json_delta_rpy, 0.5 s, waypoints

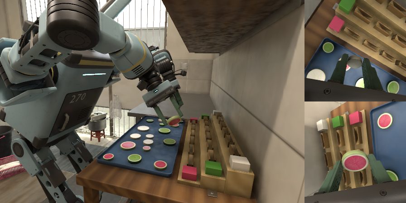R 551 -113 142, 58 -25 -78, -81 -9 -58, 51. L 548 178 136, 45 3 -89, 29 -95 12, 29. Base. Camera 619 -645 310, -25 94 -21, 96 27 3

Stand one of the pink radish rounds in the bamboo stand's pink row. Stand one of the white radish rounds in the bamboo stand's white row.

{"right": {"position": {"x": 47.7, "y": 12.6, "z": -9.2}, "rotation": {"roll": -34.5, "pitch": 1.5, "yaw": 33.8}, "grip": 0.45}, "left": {"position": {"x": 137.0, "y": 19.5, "z": 2.7}, "rotation": {"roll": 12.7, "pitch": -29.2, "yaw": -13.2}, "grip": 0.24}}
